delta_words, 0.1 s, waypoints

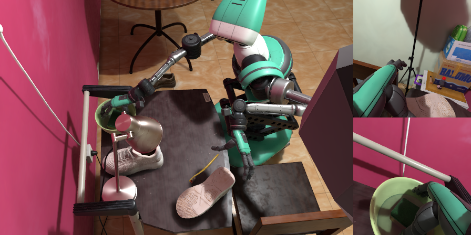R -280 1163 849, -27 93 -25, -96 -27 1, 96, tips 15 -12 123, 21 104 125, 4 107 125, -12 107 121, -28 104 102. L 189 1012 528, -52 70 -49, -61 9 79, 96, tips 15 36 106, 21 -130 107, 4 -130 108, -13 -131 104, -30 -124 85. Camera 1910, 0 81 59, 100 -1 0

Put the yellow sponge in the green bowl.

R right 5 up 50 near 1 tipaway 0t500500500i500502500m500500500r500500500l500500500 L down 1 near 1t500500500i500500499m500500500r500499500l500499498
